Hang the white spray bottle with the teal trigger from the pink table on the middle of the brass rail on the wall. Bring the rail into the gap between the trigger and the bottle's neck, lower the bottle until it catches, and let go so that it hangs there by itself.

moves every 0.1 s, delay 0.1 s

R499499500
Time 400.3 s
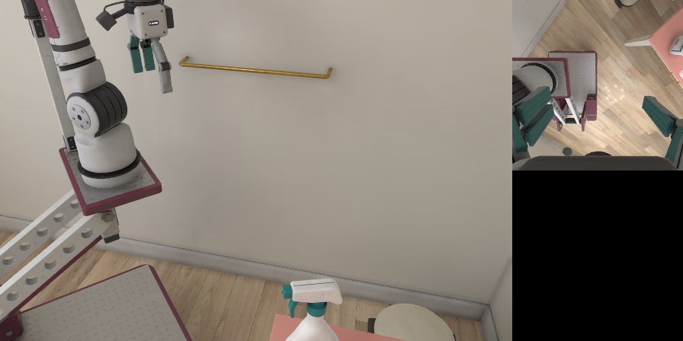C534 R449574448499600500551500414120e382514503

R502499497500504500500
R506499492500509500500
R512499486500516500500
R517499480500524500500
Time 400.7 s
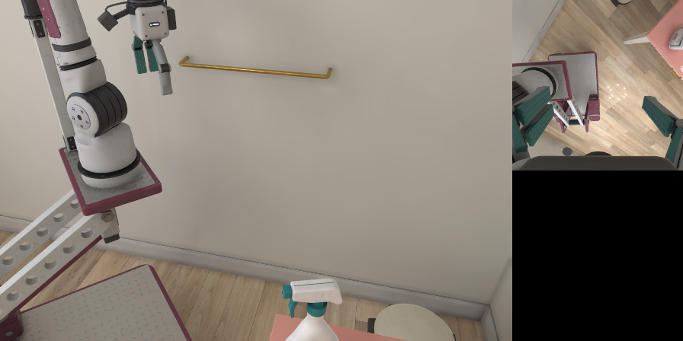C534 R451574446499600500543501410120e384513502

R520499477500528500500
R521499476500529500500
R520499476500529499500
R520499476500529499500
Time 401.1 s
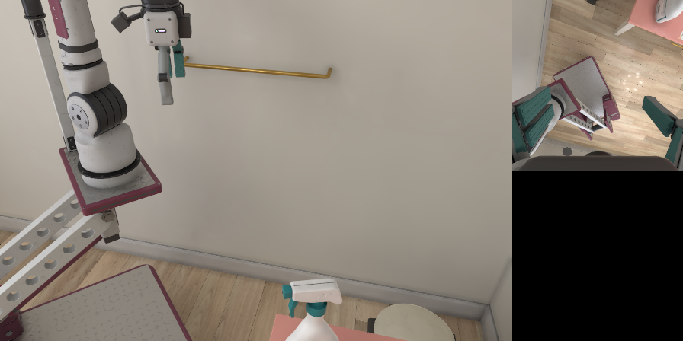C534 R461574435499600501496501400120e398512494

R520500477500529500500
R521503476500530500500
R520505476500530499500
R519507477500529499500
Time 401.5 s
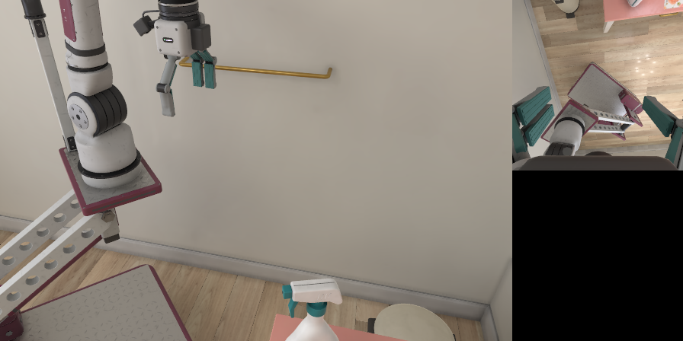C534 R469575425499600501458500409120e407513489

R520510477500528500500
R520513477500528500500
R520514477501529500500
R520515477501529500500
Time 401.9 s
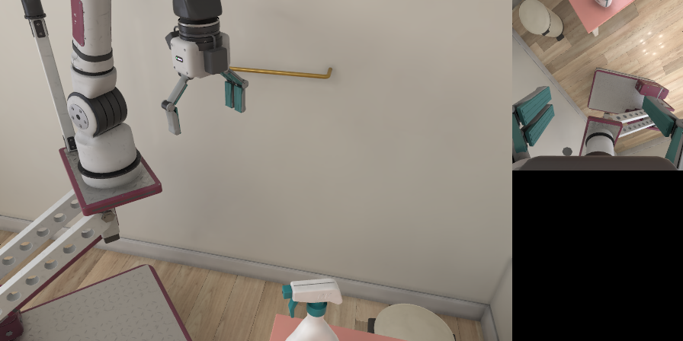C534 R479581414499600502420501440120e422517478

R520517477501529501500
R520518477501529501500
R519519477502528500500
R519519478502528500500
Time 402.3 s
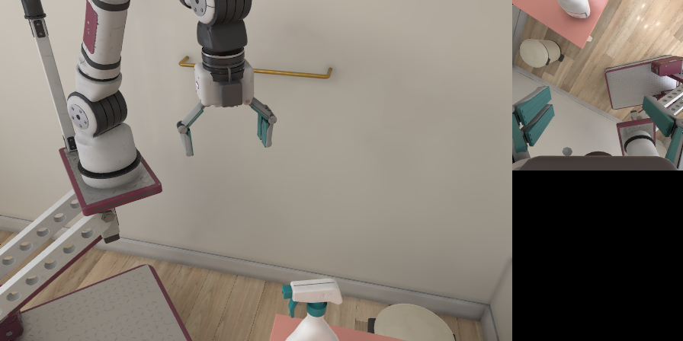C534 R489589404499600505402500480120e435524470

R520519477502529500500
R521519478502529499500e522520478
R519519477502529499500e519520478
R520519477502529499500
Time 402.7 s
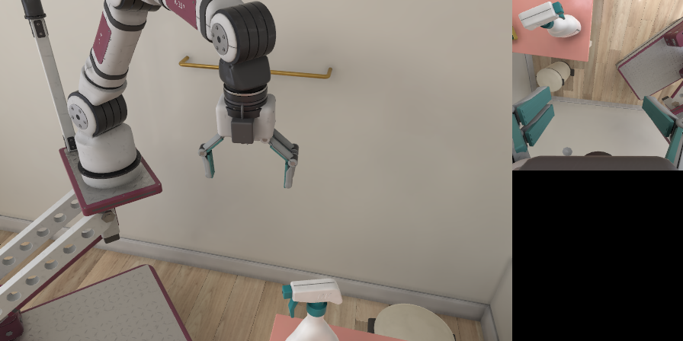C534 R498598394502600508403500524120e446533460

R520518477502529499500
R520517477502529498500
R519516477501529498500
R520514477501529498500
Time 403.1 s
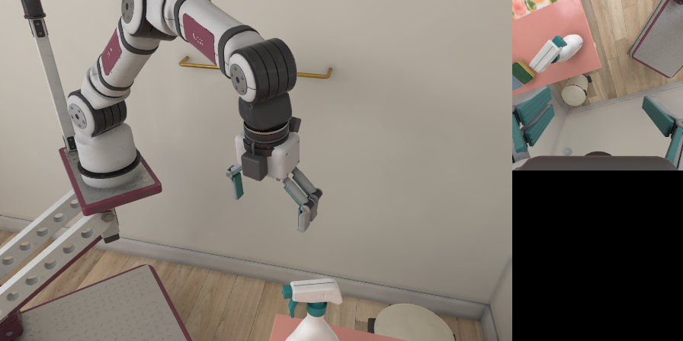C534 R506606385506599509419499559120e452541453

R521512477501529498500
R520510476501529498500
R519508477501529498500
R519505477501529499500
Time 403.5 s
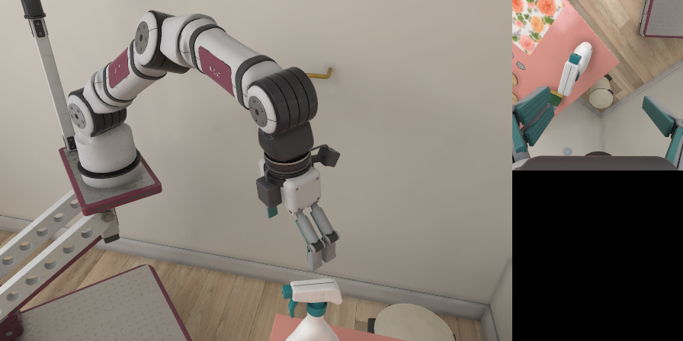C534 R516612373512599506456499590120e460557442

R516503481500524499500
R511501486500518499500
R506498493500510499500
R502498497
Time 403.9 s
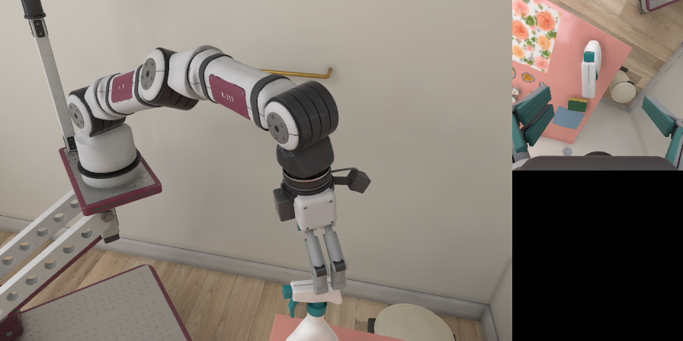C534 R522613367513599503482500598120e461567435

hold
hold
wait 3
R498496501
R497496501
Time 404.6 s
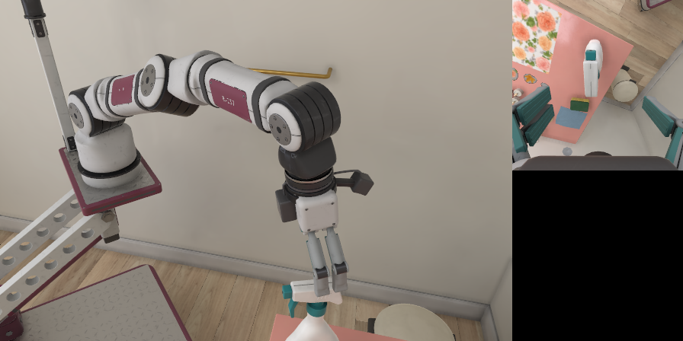C534 R522613367514599503483500599120e461570433

hold
hold
R500505496500501499460
R501514492500502498460
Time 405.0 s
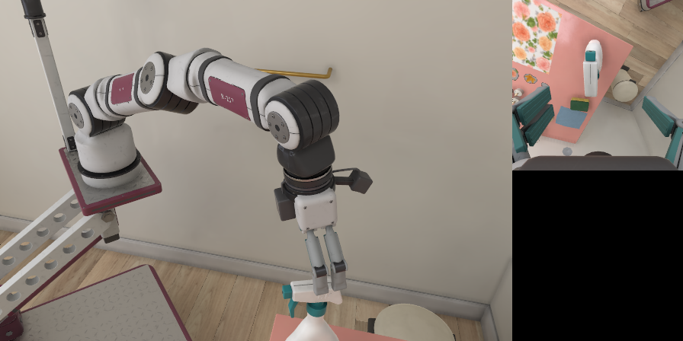C534 R522613367514599503483500599120e461569434

R503523493500501498460
R504526496500501498463
R504522499500501498500
R502515500
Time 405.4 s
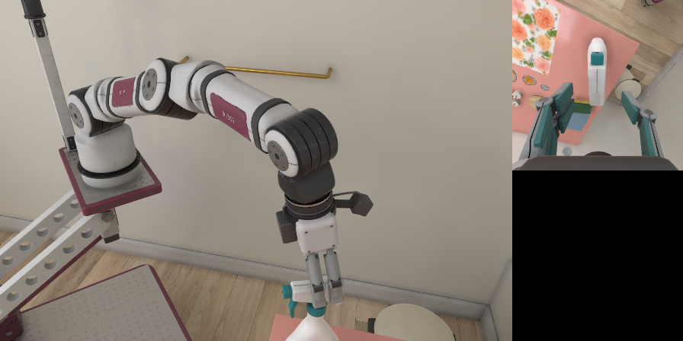C534 R524624364516599503485500599070e462571433

R501506501
hold
hold
hold
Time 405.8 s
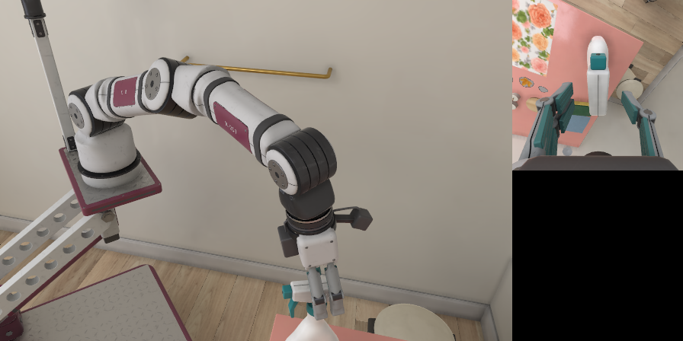C534 R524627364517598503485500599070e463571434

R499498500500500500460
R499498500500500500460
R498498501500500500460
R499498501500500500460
R499498501500500500474
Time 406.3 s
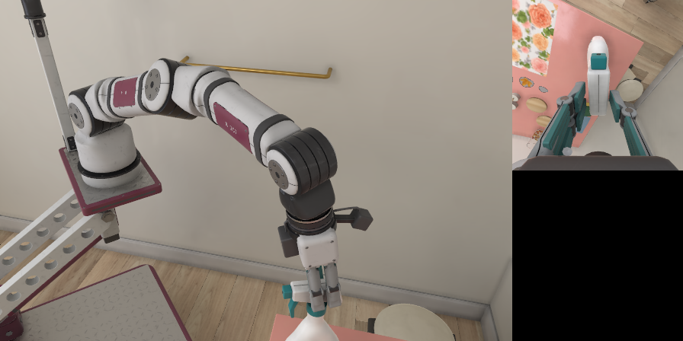C534 R524627364517599503485500599024e463572434

R499498500
hold
hold
R499490501
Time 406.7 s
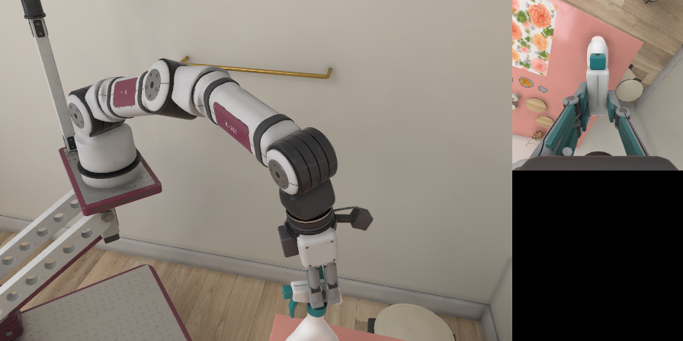C534 R524627364517599503485500599023e463572433

R498481501
R496467504500499500500
R495457508499496499500
R495452520499488499500
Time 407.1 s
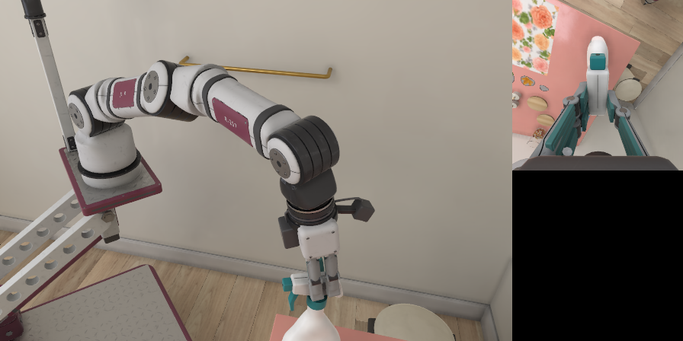C534 R524621365516599503485499599023e462572432

R495454532499479499500
R494466542500473499500
R491477547500471500500
R489486549500471500500
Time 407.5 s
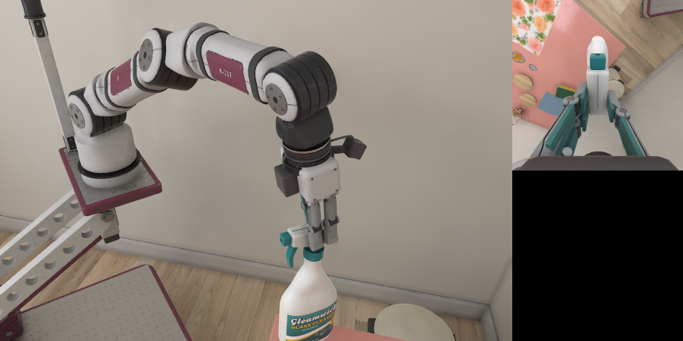C534 R522605377516598507458500591023e460557442

R489490550500469500500
R490493549500469500500
R490494548500470501500
R490494549501470501500
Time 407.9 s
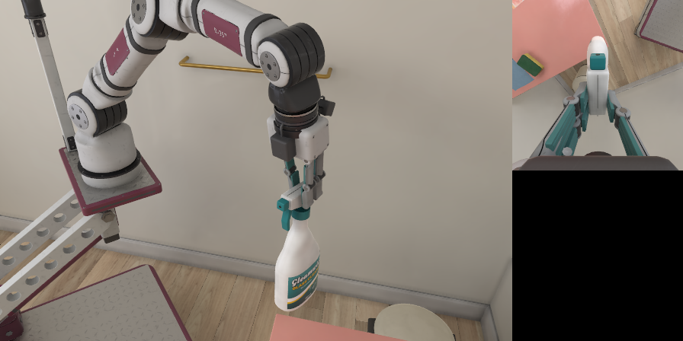C534 R518602401510599513419501559023e454538461

R489494549501470500500
R490494548500470500500
R490493548500470500500
R490493548501470500500
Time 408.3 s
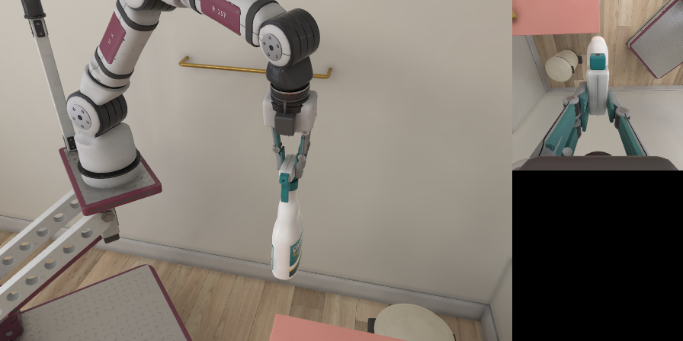C534 R514601422502599516401500517023e447529472

R490494548501470500500
R490494547500470500500
R490493549500470500500
R489493548501470500500
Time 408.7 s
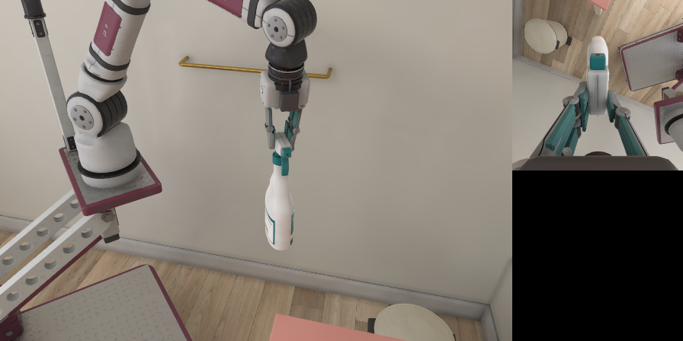C534 R511601440496599516403499476023e442524479

R490494548501470500500
R490494547500471499500
R490493548500470499500
R490493547501470500500
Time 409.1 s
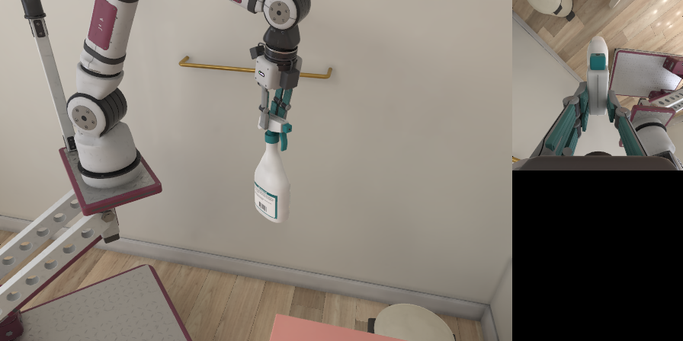C534 R506600464489599512427500432023e433519488

R491494547501471500500
R491494547500471500500
R490493547500470500500
R490494548501470500500
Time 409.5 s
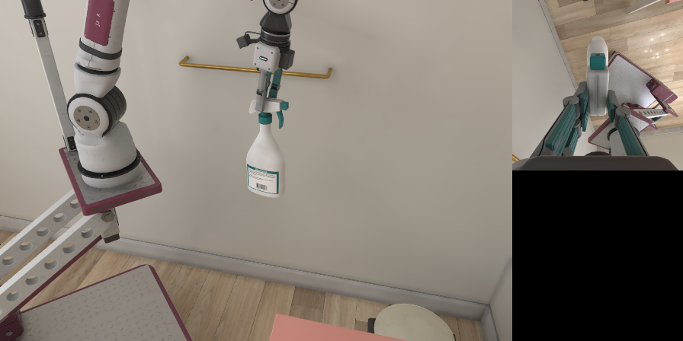C534 R503599482484599506459499409023e429517493

R490494548501470499500
R490494547500471499500
R490494547500470500500
R490494547501470500500
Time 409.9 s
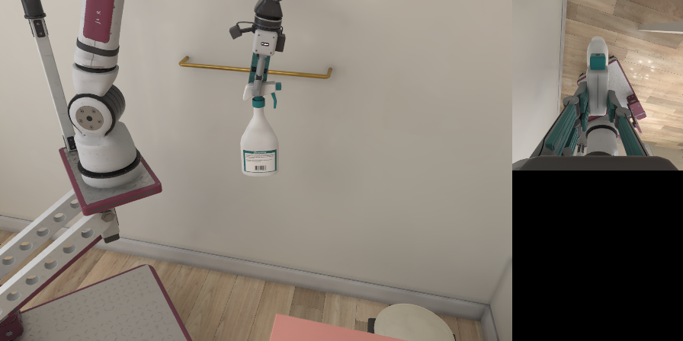C534 R499598505483599497510499400023e424516499

R490495547501471500500
R490495547501470499500
R491495546501470500500
R491495548501470500500
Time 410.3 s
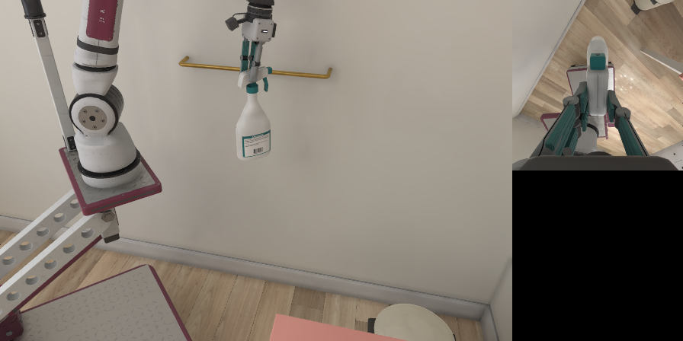C534 R495597523485599491548499412023e424515502

R491496548501470500500
R491496546501471499500
R490496546501471499500
R492496539501475500500
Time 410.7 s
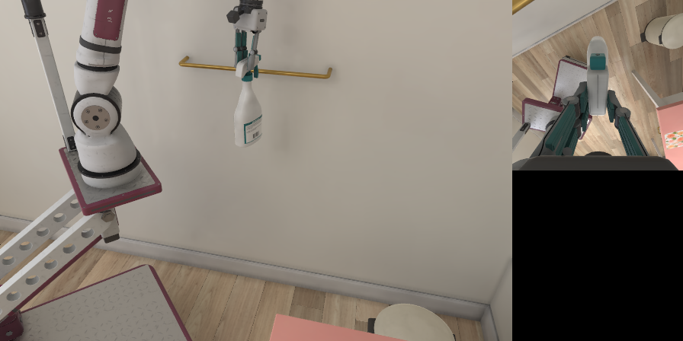C534 R492597544491599486582500442023e426516507

R493496532501479500500
R495496523501486500500
R496496515501491500500
R498496506501495500500
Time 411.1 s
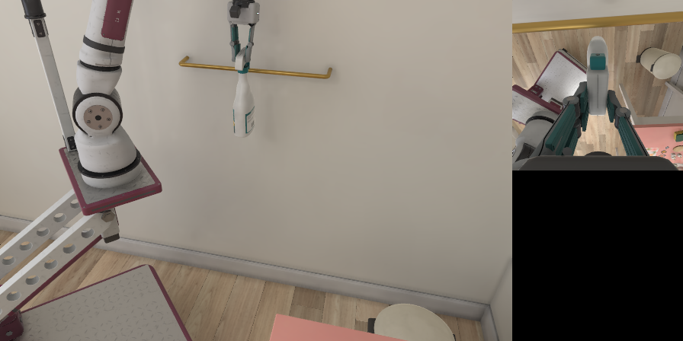C534 R489597560495599484596500472023e429518512

R499496501
hold
hold
hold
hold
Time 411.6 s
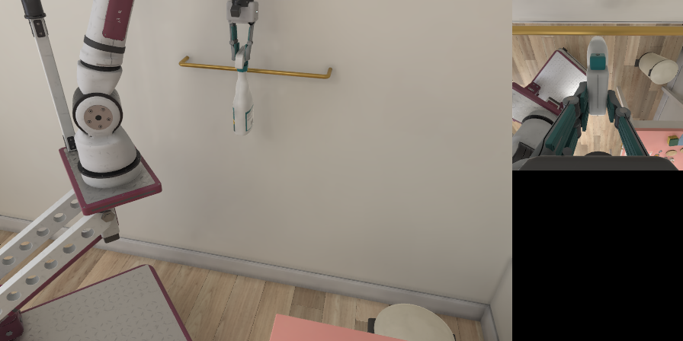C534 R489597561496599484597500475023e429518512

R500496498
hold
hold
R499496499
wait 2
R502495505
R505495511
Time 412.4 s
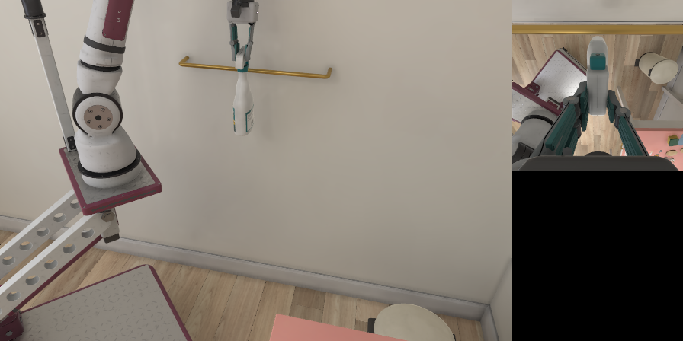C534 R489597560496599484597500475023e429518512

R506495516e515507506
R506495517
R505497516
R503500514
